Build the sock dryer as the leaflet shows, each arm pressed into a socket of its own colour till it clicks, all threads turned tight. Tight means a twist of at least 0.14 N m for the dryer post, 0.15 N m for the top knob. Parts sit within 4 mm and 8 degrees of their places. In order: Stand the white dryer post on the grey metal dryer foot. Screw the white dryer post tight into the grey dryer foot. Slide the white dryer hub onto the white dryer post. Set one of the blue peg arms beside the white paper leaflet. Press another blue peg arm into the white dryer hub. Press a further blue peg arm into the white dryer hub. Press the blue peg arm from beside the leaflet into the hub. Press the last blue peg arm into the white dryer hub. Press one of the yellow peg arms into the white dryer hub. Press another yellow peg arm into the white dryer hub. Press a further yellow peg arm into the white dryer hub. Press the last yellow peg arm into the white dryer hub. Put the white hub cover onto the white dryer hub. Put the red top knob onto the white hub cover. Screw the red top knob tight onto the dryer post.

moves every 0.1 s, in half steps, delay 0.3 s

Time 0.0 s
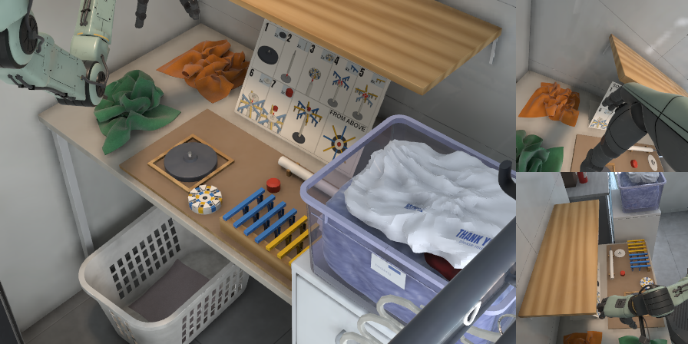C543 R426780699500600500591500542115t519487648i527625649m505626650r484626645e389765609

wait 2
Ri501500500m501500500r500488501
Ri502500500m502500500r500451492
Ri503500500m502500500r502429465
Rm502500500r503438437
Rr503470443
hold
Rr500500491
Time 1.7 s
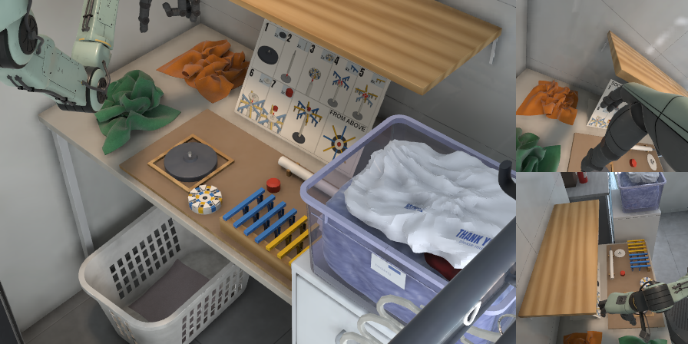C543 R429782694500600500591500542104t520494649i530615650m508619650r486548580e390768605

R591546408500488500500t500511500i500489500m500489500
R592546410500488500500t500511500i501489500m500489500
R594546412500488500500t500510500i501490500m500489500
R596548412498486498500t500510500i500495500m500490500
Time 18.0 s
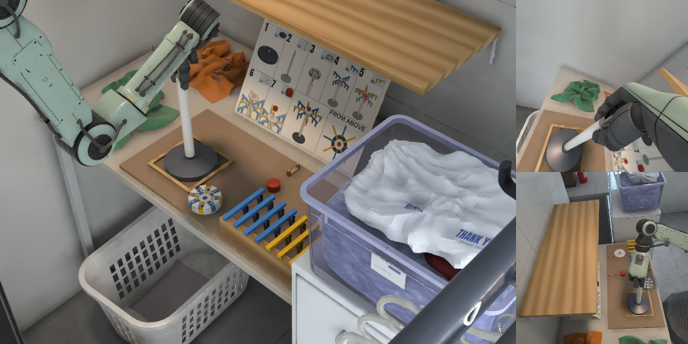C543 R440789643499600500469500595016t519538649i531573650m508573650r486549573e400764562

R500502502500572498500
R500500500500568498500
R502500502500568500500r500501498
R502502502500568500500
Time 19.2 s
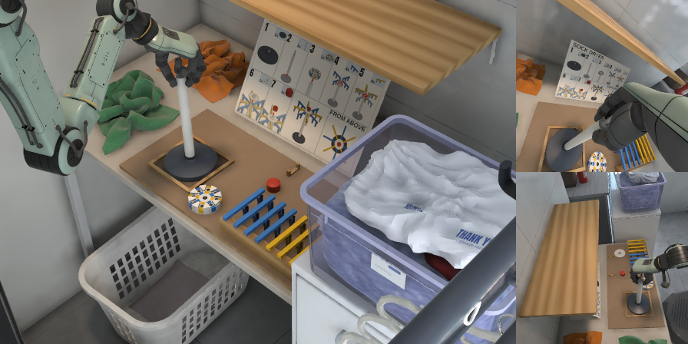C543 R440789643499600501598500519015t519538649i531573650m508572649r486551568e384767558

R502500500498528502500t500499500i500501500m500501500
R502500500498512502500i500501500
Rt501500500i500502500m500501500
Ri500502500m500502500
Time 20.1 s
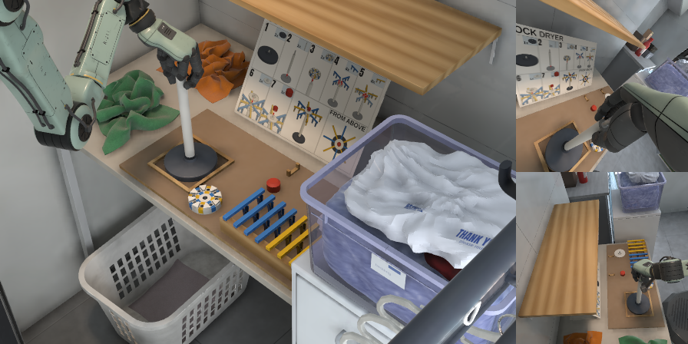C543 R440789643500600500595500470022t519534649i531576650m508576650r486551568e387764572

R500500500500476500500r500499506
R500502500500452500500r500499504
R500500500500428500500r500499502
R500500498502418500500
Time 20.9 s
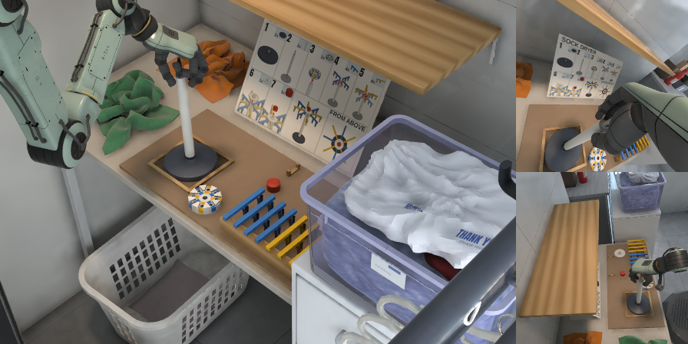C543 R440789643499600499598501521028t519532649i531580650m508579650r486548579e385767560

R500500500502430500500
R500498500502430500500
R500498500502432500500
R502500500502432500500
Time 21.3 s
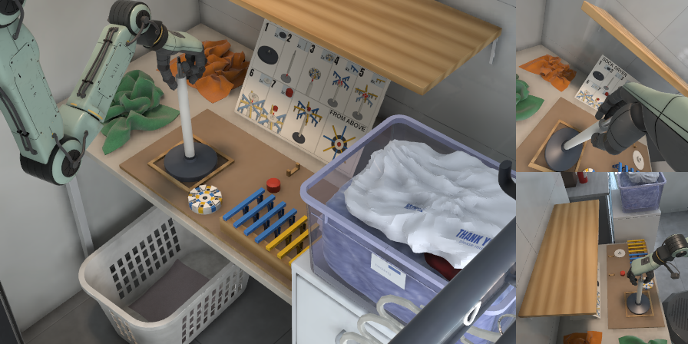C543 R440789643499600499572501570028t519532649i531580650m508579650r486549580e384768552

R502502500500428502500
R502500500500424502500t500502500i500498500m500498500
R502500500500420502500t500505500i500495500m500495500
R500500500500418502500i500495500
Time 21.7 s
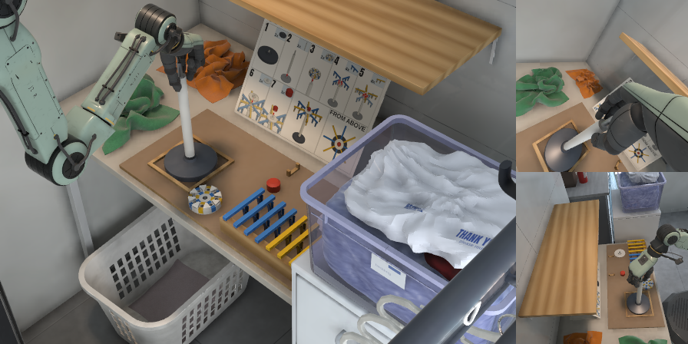C543 R440789643500600500527500596028t519532649i531580650m508579650r486549580e387768553

R500498500500416502500t500504500i500495500m500495500
R500498500500418502500t500499500i500495500m500495500
R502500502500436502500i500499500m500495500
R502500500498462500500t500504499i499497499m500499499
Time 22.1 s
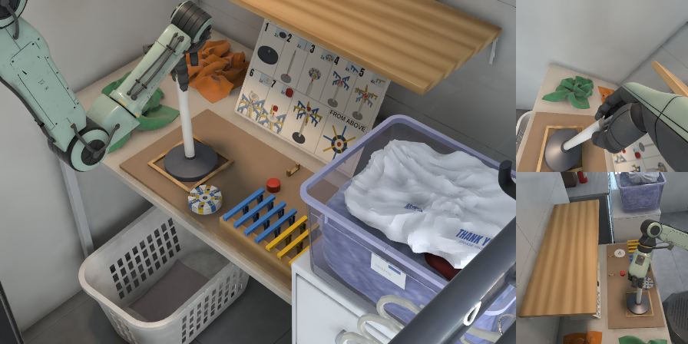C543 R440789643500600500467500594021t520536649i531576650m508576650r486549580e398765561

R500500498498498500500t501513497i499494498m500498498r500500497
R498500498498530500500t501519495i498490497m500495497r500500496
R498500498500560500500t502519495i498489497m500493497
R500500500500582500500m500492497r500500497
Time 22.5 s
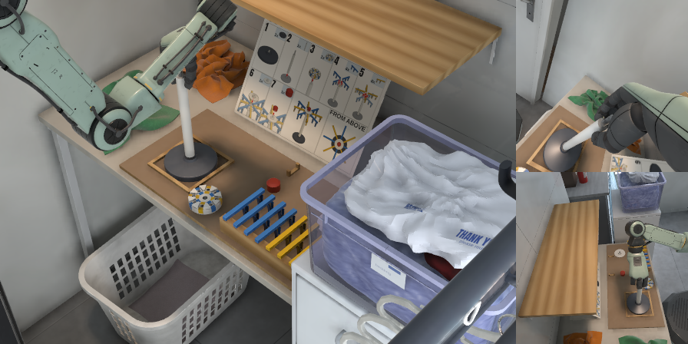C543 R440789644500600500427500569018t520536649i531575650m508572650r486549580e407760569

R498500500500588500500r500500497
R498500500500586500500i498489496m499492497r500500497
R498500500500582500500t504518494r500501497
R498500500500578498500m499493497r500501497
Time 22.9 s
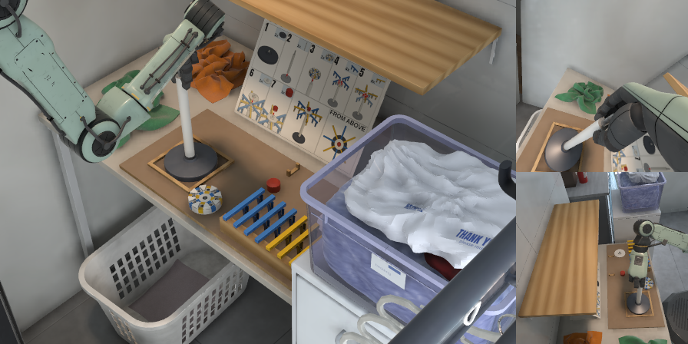C543 R440789643499600500460500592015t518538648i531574650m508571649r486549576e400764563

R500500502500572498500
R500500502500570498500t504519494r500501497
R500498502500570498500
R500500502500570498500
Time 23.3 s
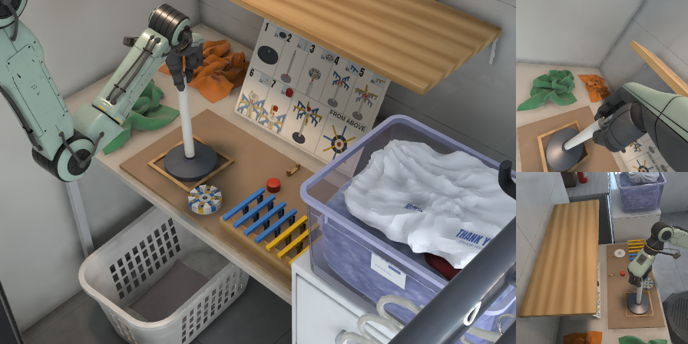C543 R440789643499600500522501598015t519538648i531574650m508570649r486550572e388768553

R500500504500570498500r500501498
R500500504500570500500
R500500504500572500500
R502500504498576498500
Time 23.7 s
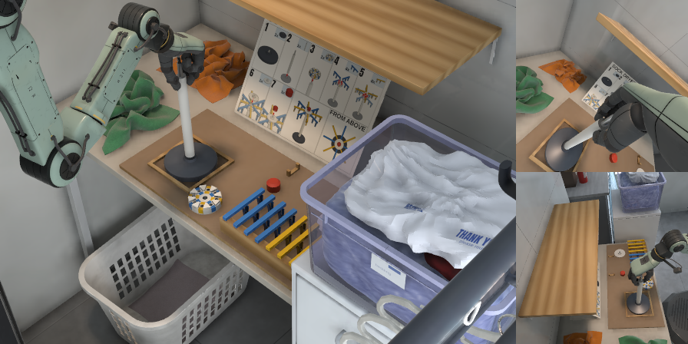C543 R440789643499600500568501573015t519538648i531573650m507570649r486551569e384768551

R502500504498580498500
R502500504498584500500
R502498504498572500500t502510498i499495499m500497499
R504498504498552500500t501500500i500499500m500499500
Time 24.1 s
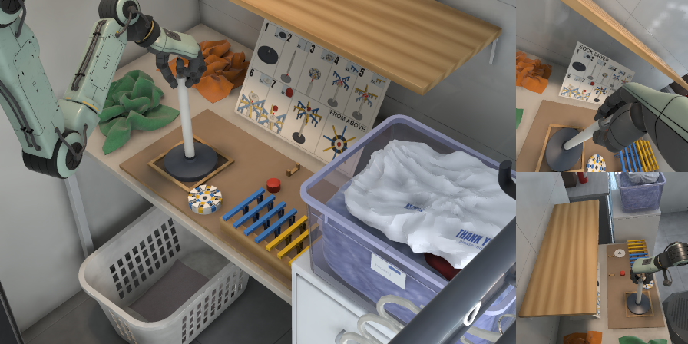C543 R440789643499600500596501527015t518537648i531573650m507570649r486551568e384767557

R504498504500530500500t500499500i500501500m500501500
R502500502500512500500
Rt502501500i500502500m500501500
Rt502500500i500502500m500501500
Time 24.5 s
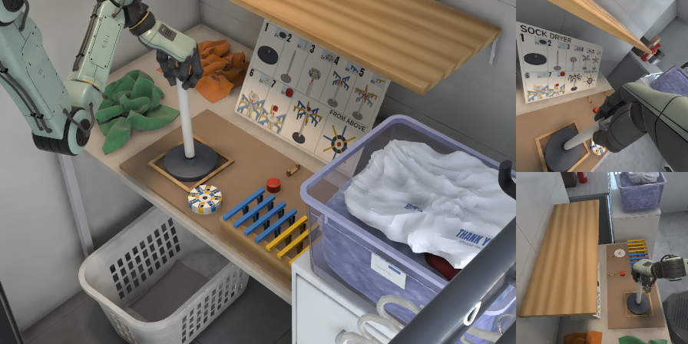C543 R440789643499600500597501475017t517536649i531573650m507570649r486551567e387764570

Rt502497500i500505500m500505500
Rt502497499m500506500
Rt501497499
Rt500499500m500503500r500499503
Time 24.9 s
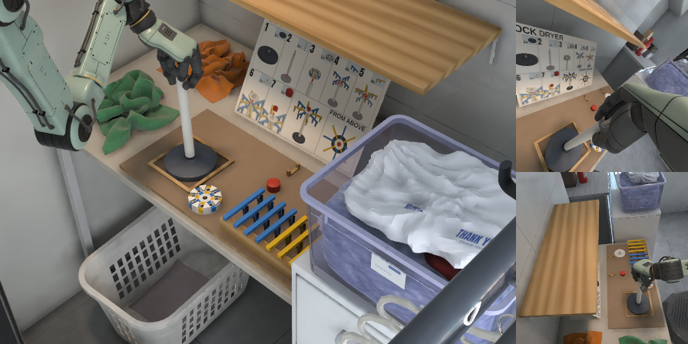C543 R440789643499600500595501470021t518534649i531575650m507572649r486551567e387764572

R500500500500492500500t500501500r500498507
R500500500500476500500m501502501r500498509
R500500500500452500500r500498508
R500500500500430500500r500499505
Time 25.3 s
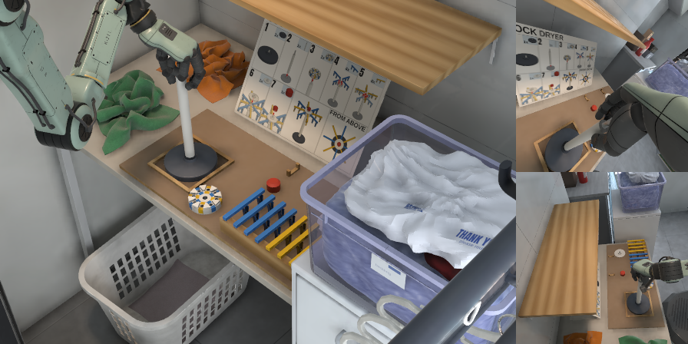C543 R440789643499600500596501471029t519531648i531579650m507578649r486551569e387764572

R500500498502418500500r500500503
R500498498502418500500
R500498498502424500500r500500501
R500500500502428500500
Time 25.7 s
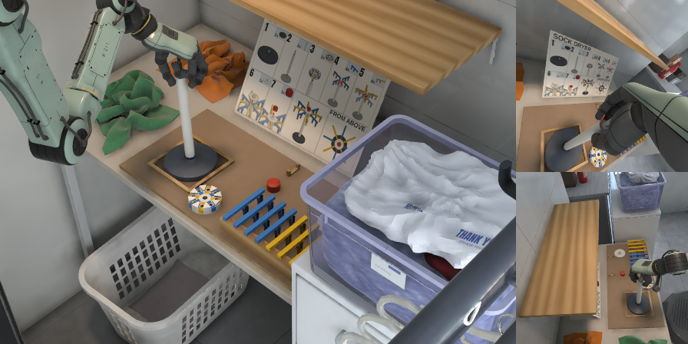C543 R440790644499600499599501512028t519532648i531579650m508579650r486548578e385766564

R500500502502430500500
R500500500502430500500
R500500498502432500500
R500500500502432500500
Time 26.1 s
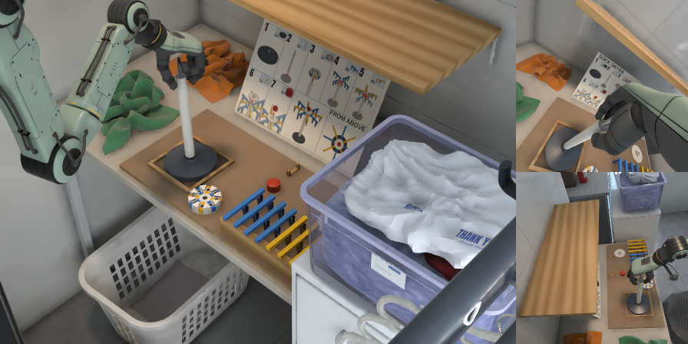C543 R440789643499600499576501565028t519532648i531579650m508579650r486548579e384768553

R502500500502430502500
R502500500502428502500
R502498502500426500500t500501501i500498500m500497500
R500500500500422500500t500504501i500495500m500495500
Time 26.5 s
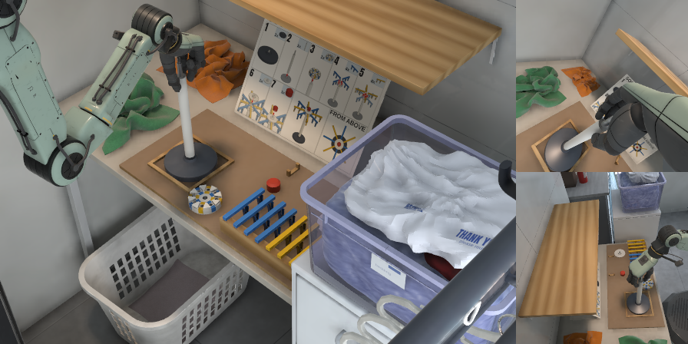C543 R440789643500600500533500595028t519532648i531579650m508579650r486548580e386768552

R500500498500416502500t500504500m500494500
R500500500500414502500t500506500i500495500m500494500
R502500500498418502500t500506500i500495500m500494500
R502500500498436502500t500501500i500499500m500499500
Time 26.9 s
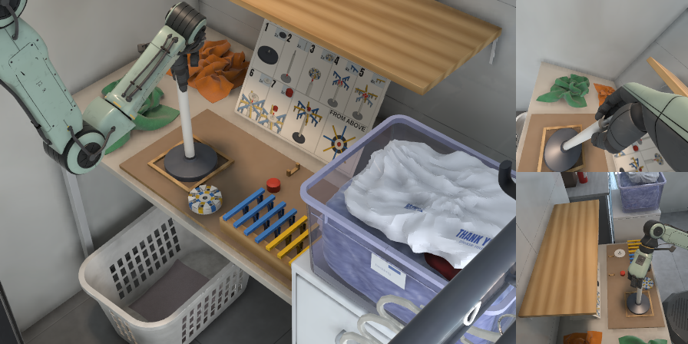C543 R440789643500600500475500597023t519534649i531576650m508576650r486548580e395766558

R500500500498462502500t500507497i499496498m500497498r500500499
R500500498498498500500t501514495i498492497m499494496r500500496
R500500498500530500500t501520493i498489496m499492496
R498498498500560500500r500500496
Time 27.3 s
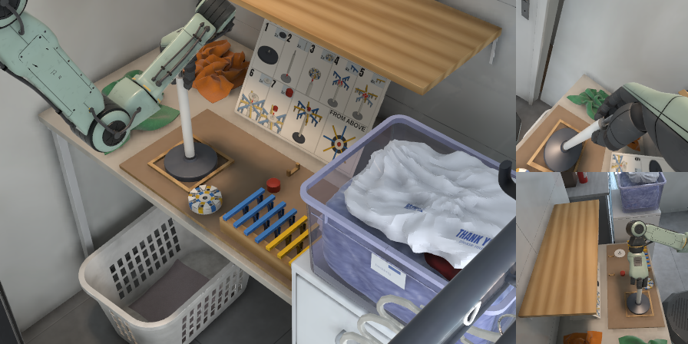C543 R440789644500600501429499570018t520536650i531575651m508572651r486548580e407761569

R498498500500582500500t502518495r500500497
R500498500500588500500r500500497
R500498500500586500500r500501497
R500498502500582498500t504518495r500501497
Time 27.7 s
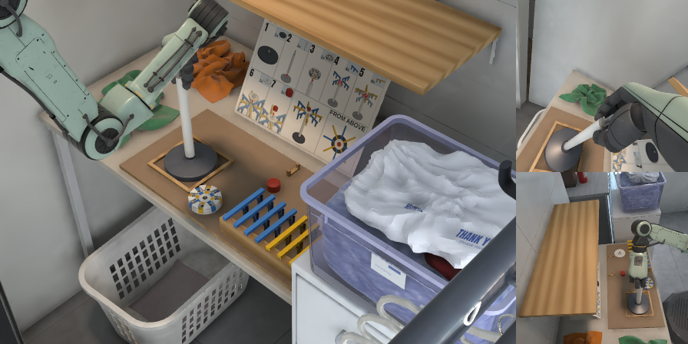C543 R440790643500600500453500588015t518538648i531574650m508571649r486548575e403763565

R500498502500576498500
R500498502500572498500r500501497
R500498502500570498500
R500498502500568498500
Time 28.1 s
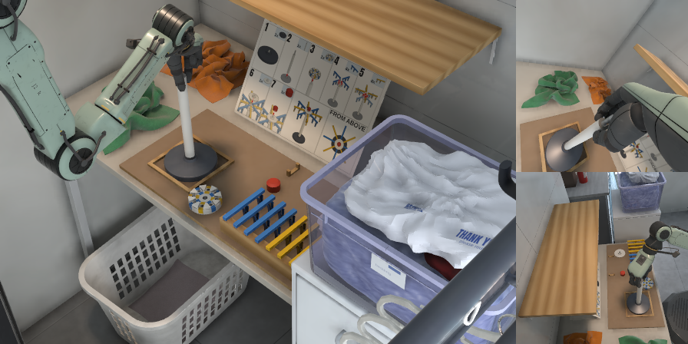C543 R440790643499600500515500599015t518538648i531574650m508571649r486549571e391767555

R500498502500570498500r500501498
R500498502500570500500
R502498504500570500500
R502498504498572498500
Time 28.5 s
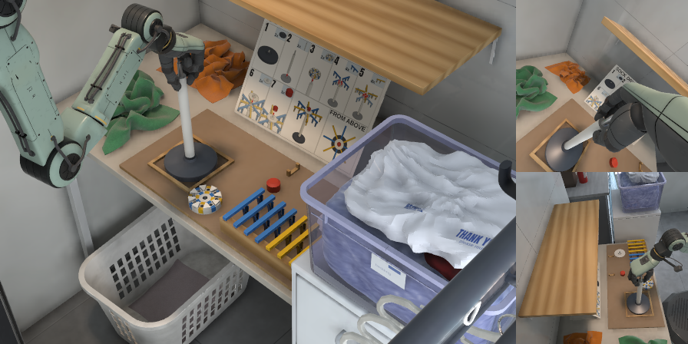C543 R440790643499600500563501578015t518538648i531573650m508571649r486550569e384768551

R502498504498576498500
R502498504498580500500
R502500504498582500500
R502498504498572500500t502510498i499495499m500497499
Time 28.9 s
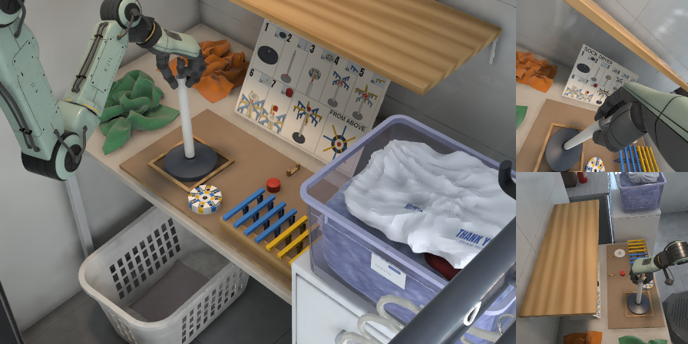C543 R440790643499600500594501534015t518538649i531573650m508570649r486551567e384768555

R502498502498552500500t501500500i500501500m500499500
R504498502498530500500t501500500m500501500
R502498502t501500500
Rt501500500i500502500m500502500
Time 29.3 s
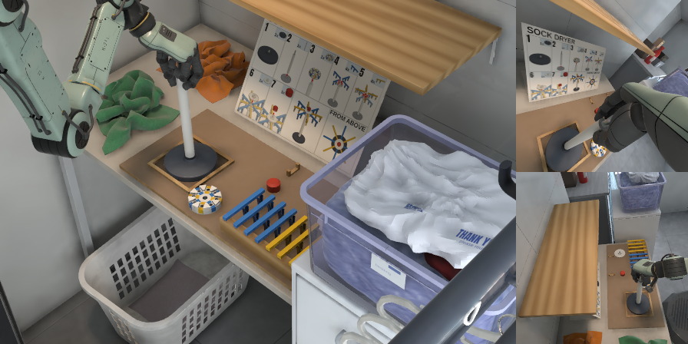C543 R440790643499600501598501479016t517537649i531573650m508571649r486551567e386765568

Ri500502500
Rt502497499i500505500m500505500r500500501
Rt503497499m500507500r500498506
R500500500500502500500t503497499r500499506
Rt502500500r500499506
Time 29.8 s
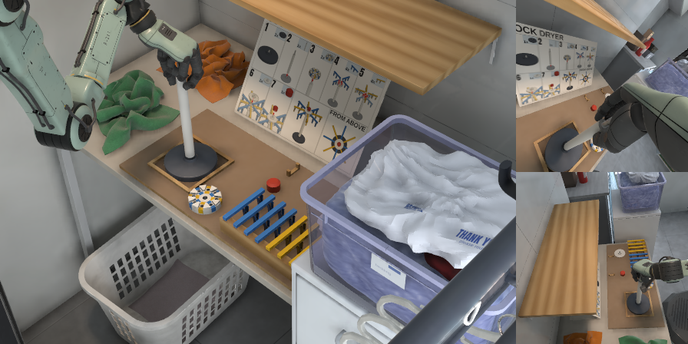C543 R440789643499600500596501470021t517534649i531575650m508573649r486551567e387764572

R500500500500490500500t500501500r500499506
R500500500500474500500r500499506
R500502498500454500500
R500500500500432500500
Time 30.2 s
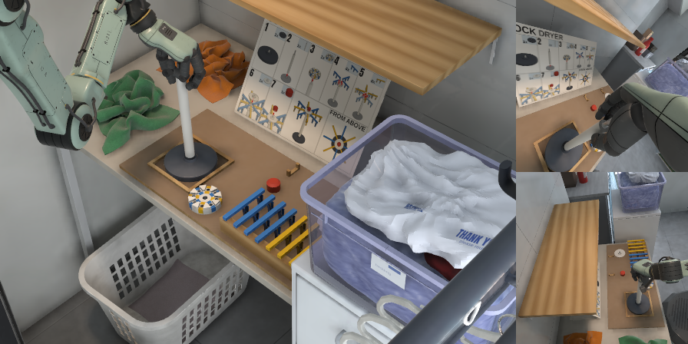C543 R440789643499600500595501470029t520531648i531579649m508579649r486550573e387764572

R500500498502420500500
R500500498502420500500
R500500500502424500500
R500498500502426500500
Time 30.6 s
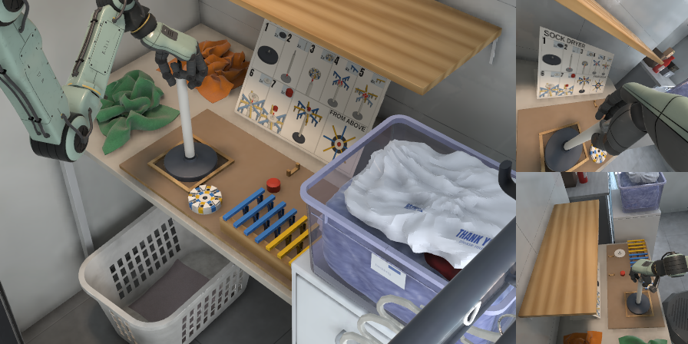C543 R440790644499600499600501504028t519532648i531579650m508580649r486549579e385766564

R500500500502430500500
R500500500502432500500
R500500500502432500500
R502498500502432500500
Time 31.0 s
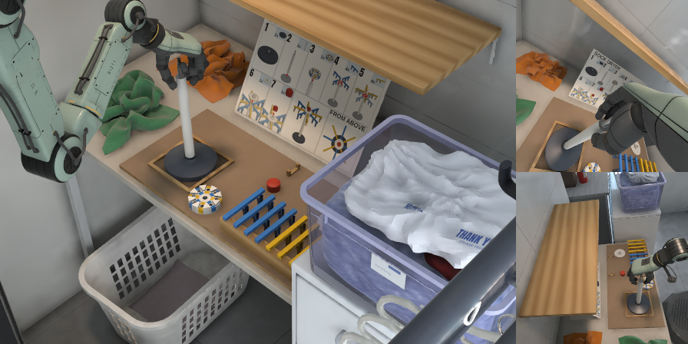C543 R440790643499600499581501559028t519532648i531579650m508580649r486549579e384768553

R502500500502432502500
R500500500502430502500
R500500500500426500500
R502500500500420500500t500503500i500497500m501496500
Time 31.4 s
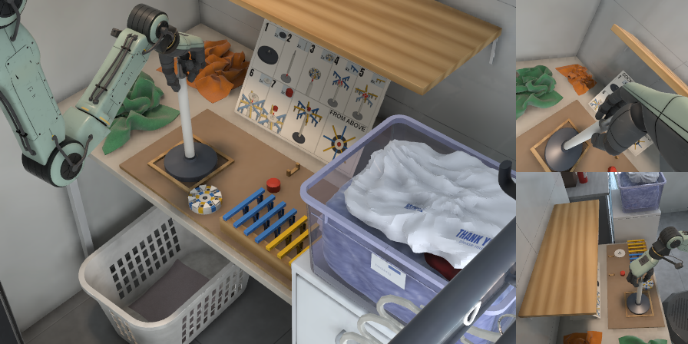C543 R440789643500600499540500591028t519532648i531579650m508580649r486549579e386768552

R502500500500416502500
R502500500500414502500t500503500i500496500m500496500
R500500500500416502500t500503500i500496500m500496500
R500498500498432502500m500496500
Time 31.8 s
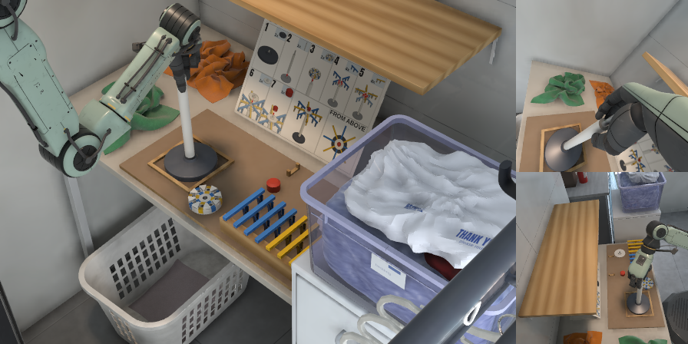C543 R440790643501600500484500599027t519533648i531579650m508579649r486549579e394766558

R500498500498456502500t500498500i500501500m500496500
R500498500498490502500m500495500
R500500498498524500500t500505499i499497499m500499499
R498500498500556500500t501513498i499493499m499496498r500500497
